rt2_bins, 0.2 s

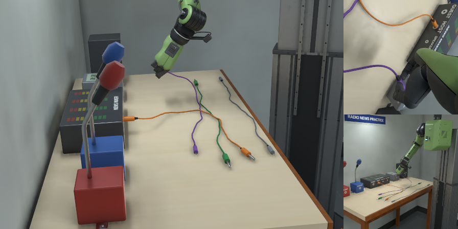R 122 -488 921, -51 -64 -58, 82 -15 -56, 2, tips 19 34 107, 19 56 108, 6 45 62, -11 44 55. Base. Camera 1506 46 1361, -87 -31 -38, -32 95 -3

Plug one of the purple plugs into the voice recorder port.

0 117 113 128 123 146 146 254 128 128 128 128 128 128 128 128 128 128 128 128 128 128 128
